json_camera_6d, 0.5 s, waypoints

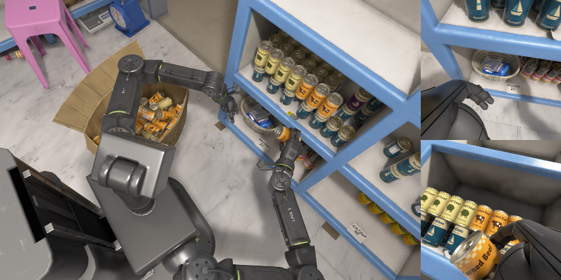R 287 -13 955, 12 -48 87, 51 -72 -47, 47, tips 12 9 105, 20 69 105, 6 69 105, -8 36 47, -18 36 43. L 97 -97 1045, 31 85 42, -22 49 -84, 65, tips 12 0 104, 20 -79 105, 5 -78 105, -8 -34 56, -18 -33 50. Base. Camera 1364, 7 -45 -89
{"right": {"position": [0.287, -0.013, 0.955], "rotation": [-0.852, -0.500, -0.157, 0.510, -0.723, -0.465], "gripper": 0.047, "thumb": [0.012, 0.009, 0.105], "index": [0.020, 0.069, 0.105], "middle": [0.006, 0.069, 0.105], "ring": [-0.008, 0.036, 0.047], "little": [-0.018, 0.036, 0.043]}, "left": {"position": [0.097, -0.097, 1.045], "rotation": [0.926, -0.170, -0.338, -0.217, 0.495, -0.841], "gripper": 0.065, "thumb": [0.012, 0.000, 0.104], "index": [0.020, -0.079, 0.105], "middle": [0.005, -0.078, 0.105], "ring": [-0.008, -0.034, 0.056], "little": [-0.018, -0.033, 0.050]}, "base": [0.000, 0.000, 0.000]}

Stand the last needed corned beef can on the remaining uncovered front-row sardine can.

{"right": {"position": [0.355, -0.031, 0.892], "rotation": [-0.353, -0.674, -0.650, 0.936, -0.243, -0.256], "gripper": 0.032, "thumb": [0.015, 0.045, 0.094], "index": [0.019, 0.051, 0.102], "middle": [0.005, 0.052, 0.101], "ring": [-0.008, 0.036, 0.046], "little": [-0.018, 0.036, 0.042]}, "left": {"position": [-0.041, -0.120, 1.137], "rotation": [0.973, 0.070, -0.222, -0.212, 0.661, -0.720], "gripper": 0.066, "thumb": [0.013, -0.001, 0.105], "index": [0.020, -0.079, 0.105], "middle": [0.005, -0.078, 0.105], "ring": [-0.009, -0.034, 0.056], "little": [-0.018, -0.033, 0.050]}, "base": [0.000, 0.000, 0.000]}
